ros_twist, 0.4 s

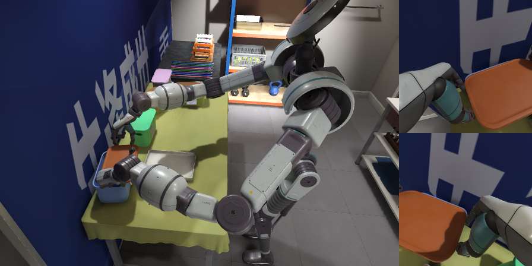R 869 1 181, -8 27 -96, 99 16 -3, 38, tips 22 18 153, 21 98 155, 8 54 93. L 828 283 175, 2 -33 -94, -99 -13 2, 38, tips 22 -18 153, 21 -98 155, 8 -54 93. Base. Camera 387 1036 1125, 5 -78 -63, -100 -9 2

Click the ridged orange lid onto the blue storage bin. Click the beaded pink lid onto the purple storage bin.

right_twist: {linear: {x: 0.086, y: 0.019, z: -0.036}, angular: {x: -0.03, y: 0.04, z: 0.00}}
right_gripper: {position: 0.037}
right_thumb: {thumb_x: 0.000, thumb_y: 0.000, thumb_z: 0.000}
right_index: {index_x: 0.000, index_y: 0.000, index_z: 0.000}
right_middle: {middle_x: 0.000, middle_y: 0.000, middle_z: 0.000}
left_twist: {linear: {x: 0.088, y: 0.017, z: -0.043}, angular: {x: -0.04, y: 0.04, z: 0.01}}
left_gripper: {position: 0.037}
left_thumb: {thumb_x: 0.000, thumb_y: 0.000, thumb_z: 0.000}
left_index: {index_x: 0.000, index_y: 0.000, index_z: 0.000}
left_middle: {middle_x: 0.000, middle_y: 0.000, middle_z: 0.000}
cmd_vel: {linear: {x: 0.000, y: 0.000}, angular: {z: 0.000}}
